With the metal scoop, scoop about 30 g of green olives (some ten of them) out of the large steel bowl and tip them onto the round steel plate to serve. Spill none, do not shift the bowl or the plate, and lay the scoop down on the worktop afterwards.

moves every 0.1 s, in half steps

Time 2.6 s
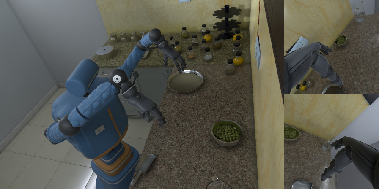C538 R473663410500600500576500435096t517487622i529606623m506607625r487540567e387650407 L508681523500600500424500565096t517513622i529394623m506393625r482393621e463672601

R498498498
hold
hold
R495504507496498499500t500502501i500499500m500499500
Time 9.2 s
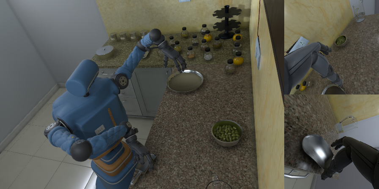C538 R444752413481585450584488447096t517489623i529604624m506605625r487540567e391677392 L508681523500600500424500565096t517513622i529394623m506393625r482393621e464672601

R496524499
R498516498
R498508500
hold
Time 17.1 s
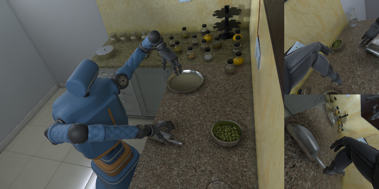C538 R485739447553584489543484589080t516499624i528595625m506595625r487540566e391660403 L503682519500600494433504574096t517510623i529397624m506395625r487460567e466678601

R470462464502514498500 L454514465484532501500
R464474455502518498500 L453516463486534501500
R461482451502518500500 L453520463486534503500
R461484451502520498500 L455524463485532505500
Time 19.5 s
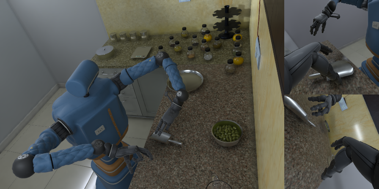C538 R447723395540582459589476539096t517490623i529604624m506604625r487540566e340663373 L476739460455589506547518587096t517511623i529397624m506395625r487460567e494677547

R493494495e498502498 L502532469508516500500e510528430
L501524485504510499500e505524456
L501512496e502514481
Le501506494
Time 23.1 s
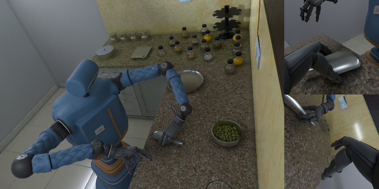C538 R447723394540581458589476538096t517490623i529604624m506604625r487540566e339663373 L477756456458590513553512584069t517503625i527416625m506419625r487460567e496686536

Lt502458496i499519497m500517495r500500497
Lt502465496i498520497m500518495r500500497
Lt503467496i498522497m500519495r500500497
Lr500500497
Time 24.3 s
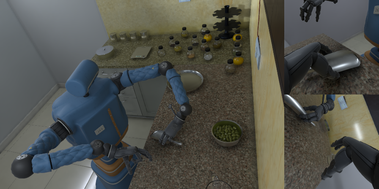C538 R447723394540581458589476538096t517490623i529604624m506604625r487540566e339663373 L477756456458590513553512584059t516494624i527417625m506420624r487458557e496686536

L496482501
L497464503e496476501
L500438508495498497500
L501424514490496492500
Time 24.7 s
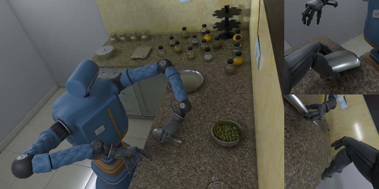C538 R447723394540581458589476538096t517490623i529604624m506604625r487540566e339663373 L477749457459590512553513584059t516494624i527417625m506420624r487458557e495682538

L502436526481494488500
L502460536474492485500
L506476538472490482500
L506480536472488482500
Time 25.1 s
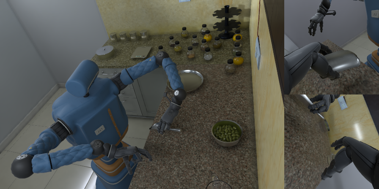C538 R447723394540581458589476538096t517490623i529604624m506604625r487540566e339663373 L479740462470595493549522584059t516494624i527417625m506420624r487458557e493678556

L506480536473488481500
L505482534473488481500
L507482531473486481500
L507484531473486481500
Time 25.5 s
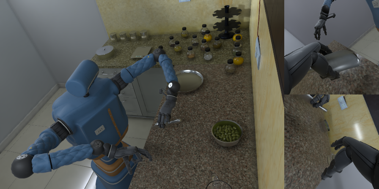C538 R447723394540581458589476538096t517490623i529604624m506604625r487540566e339663373 L481737468483595474545531583059t516494624i527417625m506420624r487458557e487683575

L506486529473486481500
L506488529474486483500t504467497r500499499
L508490527476484483500
L510492527475482481500
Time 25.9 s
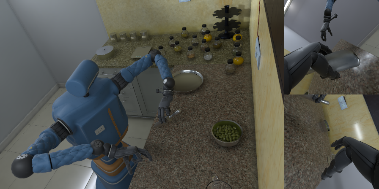C538 R447723395540581458589476538096t517490623i529604624m506604625r487540566e339663373 L484734474503588452540543581059t517494624i527417625m506420624r486457556e480692590

L509492525475482481500
L509492525476482483500
L511490524476482483500
L511490524476482483500
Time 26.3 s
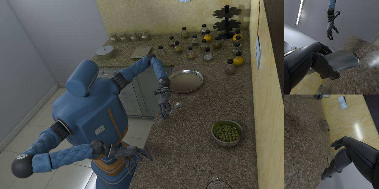C538 R447723395540581458589476538096t517490623i529604624m506604625r487540566e340663373 L487733479522576438536553577059t518494624i527417625m506420624r486457556e469704601

L513490524476480483500
L515490521476480483500
L520488516478480482500
L525486511480480482500
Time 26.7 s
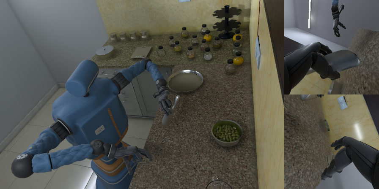C538 R447723395540581458589476538096t517490623i529604624m506604625r487540566e340663373 L492730483541559431532562572059t518494624i527417625m506420624r486457556e459714607

L522488506483484487500
L519490502488488492500
L510494500495494495500
hold
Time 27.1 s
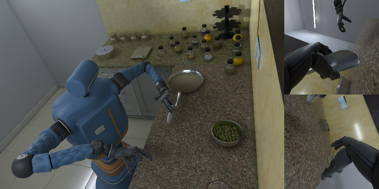C538 R447723394540581458589476538096t517490623i529604624m506604625r487540566e340663373 L497729484551550430530566569059t518494624i527417625m506420624r486457556e457719607

hold
Lt501467496
L500496500
L514494497500498498500
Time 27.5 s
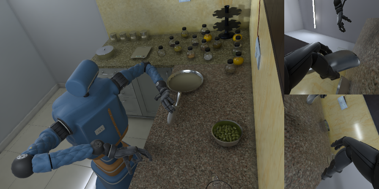C538 R447723395540581458589476538096t517490623i529604624m506604625r487540566e340663373 L498729484552550430530566569059t517494624i527417625m506420624r486457556e457719607

L531492493497494495500
L559490487494488489500
L580486483493484487500
L590484481495486487500
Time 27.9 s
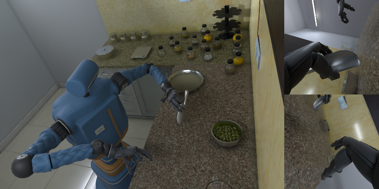C538 R447723394540581458589476538096t517490623i529604624m506604625r487540566e340663373 L513727480561543433529566569059t516494624i527417625m506420624r486457556e463721602

L590480483499490488500
L583476486510498492500e545500460
L574472492519504494500e545482462
L567470498524508497500e543484460
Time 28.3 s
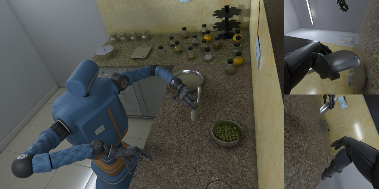C538 R447723395540581458589476538096t517490623i529604624m506604625r487540566e340663373 L531722478564545438533558575059t516494624i527417625m506420624r486457556e472722594

L557468500529512500500e541498452
L553468499533510501500e544506439
L552464495533504501500e548504428
L548466486531494500500
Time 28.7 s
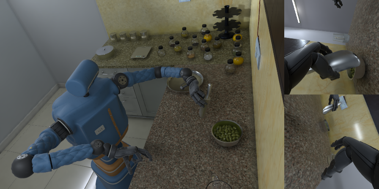C538 R447723395540581458589476538096t517490623i529604624m506604625r487540566e340663373 L542718477560558445537541584059t516494624i527417625m506420624r486457556e481721582

L544470474528484496500
L538476467521474493500
L529482465513468493500
L521488465508466490500
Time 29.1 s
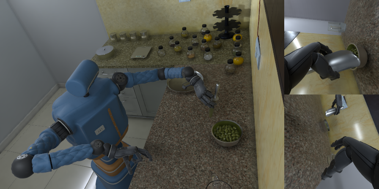C538 R447723394540581458589476538096t517490623i529604624m506604625r487540566e340663373 L553714471570564470519524595059t516494624i527417625m506420624r486457556e489718569

L517490466506466491500
L515492466506466491500
L515492466506468491500
L513494466506468491500
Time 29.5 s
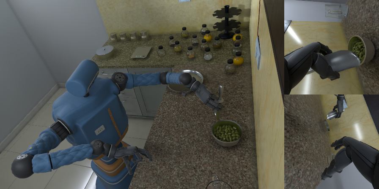C538 R447723394540581458589476538096t517490623i529604624m506604625r487540566e339663373 L558714464579561492496518598059t516494624i527417625m506420624r486457556e492720557

L516494468506466491500
L516494468506466491500
L516494468509466492500t504467497
L516494470509466494500
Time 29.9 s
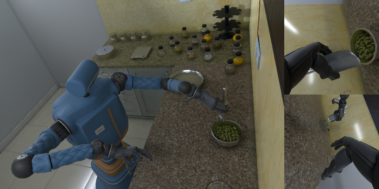C538 R447723394540581458589476538096t517490623i529604624m506604625r487540566e339663373 L562713459581556514474514596059t517494624i527417625m506420624r486457556e493721541

L517494472509468494500
L517496472509468494500
L517496472509466496500
L515494472509468496500
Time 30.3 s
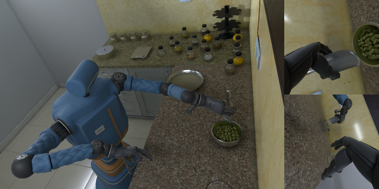C538 R447723394540581458589476538096t517490623i529604624m506604625r487540566e339663373 L566713453575552541448508585059t518494624i527417625m506421624r486457556e492717523

L513494475509472496500
L510496481508478498500t501467497
L506496489506484499500
L501496496
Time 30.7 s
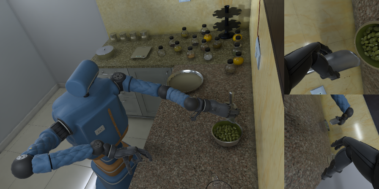C538 R447723394540581458589476538096t517490623i529604624m506604625r487540566e339663373 L568712450568548555435504576059t517494624i527417625m506421624r486457556e489712509

L498498500502498500500
hold
L498496502
hold
L496502501501500496500
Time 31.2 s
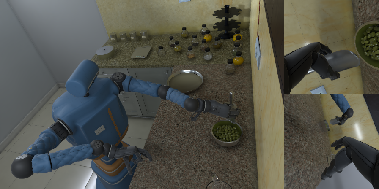C538 R447723394540581458589476538096t517490623i529604624m506604625r487540566e339663373 L568712450568547556435504576059t517494624i527417625m506421624r486457556e489711508

L491510496506498491500
L484522491515498483500
L479532488519496475500
L479540486523496473500
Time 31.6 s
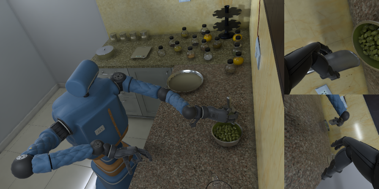C538 R447723394540581458589476538096t517490623i529604624m506604625r487540566e339663373 L566717448572533561434505575059t517494624i527417625m506421624r486457556e487716507

L478542484523496473500
L481542486521496475500
L481542488520496477500
L486534491513498485500
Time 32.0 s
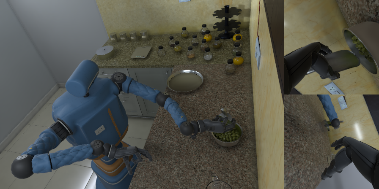C538 R447723394540581458589476538096t517490623i529604624m506604625r487540566e339663373 L562726444574509567433506574059t517494624i527417625m506421624r486457556e483722503

L491526496
L494518499498500500500
L494522499497500503500
L493522497
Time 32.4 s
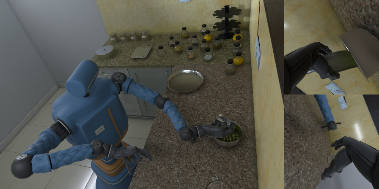C538 R447723394540581458589476538096t517490623i529604624m506604625r487540566e339663373 L561730443574506567433507574059t516494624i527417625m506421624r486457556e481724502

L493524497499500504500
L496524501496500509500
L501522506491500514500t506467497
L499516506489498515500
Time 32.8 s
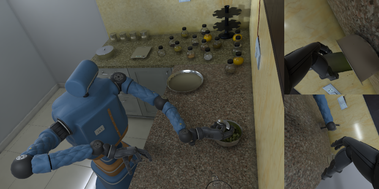C538 R446723394540581458589476538096t517490623i529604624m506604625r487540566e339663373 L560734442574512566433506574059t513494624i527417625m506421624r486457556e481725501

L495510503488498513500
L491510498490500512500t508467497
L489508496492500512500
L494502501489500515500e503490497
